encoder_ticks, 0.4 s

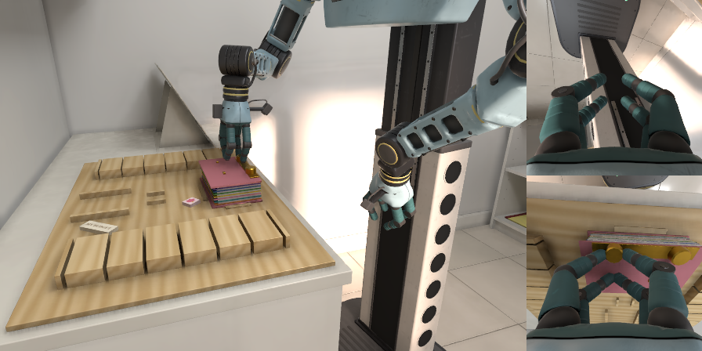R joints 4 36 -40 119 -154 94 145, 339 -164 879, 8 -1 -100, 12 99 0, 18, tips 18 -17 131, 19 17 131, -19 5 127, -19 -6 127. L joints 32 45 -114 110 -140 38 3, 74 86 760, -31 -35 -88, 22 -93 29, 19, tips 19 18 131, 19 -18 131, -19 -18 131, -19 18 131. Torso joints 831. Base. Camera 666 633 1140, -43 -84 -34, -89 46 -2
2096,2456,1589,3407,296,3119,3697,18,18,-17,131,19,17,131,-19,5,127,-19,-6,127,2409,2556,751,3301,454,2481,2081,19,19,18,131,19,-18,131,-19,-18,131,-19,18,131,831,0,0,2048

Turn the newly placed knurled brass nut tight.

2101,2461,1584,3412,301,3120,3681,10,18,-18,131,19,16,131,-19,4,127,-19,-7,127,2408,2556,751,3300,453,2480,2081,20,19,18,131,19,-18,130,-19,-18,130,-19,18,130,831,0,0,2048
